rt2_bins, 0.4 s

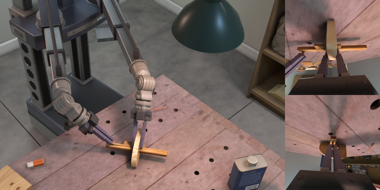R 769 -481 64, 59 36 -72, -52 85 0, 5. L 859 -418 59, 35 -57 -74, 85 53 0, 20. Camera 1488 -1166 1268, -46 56 -69, 75 66 3

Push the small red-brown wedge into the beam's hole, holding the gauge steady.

0 128 127 131 131 123 129 255 126 127 131 125 121 128 255
